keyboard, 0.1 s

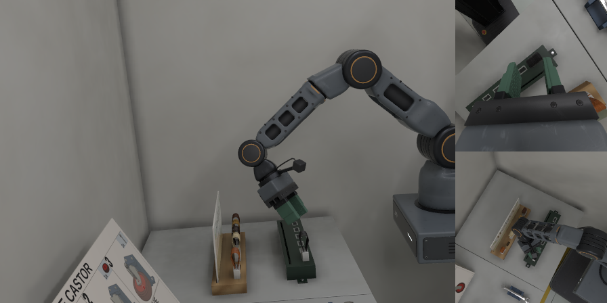R 128 451 1225, 49 82 -30, -51 -2 -86, 39. Camera 602, -2 22 98, 100 10 0

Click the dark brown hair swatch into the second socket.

> a3 w2 e4
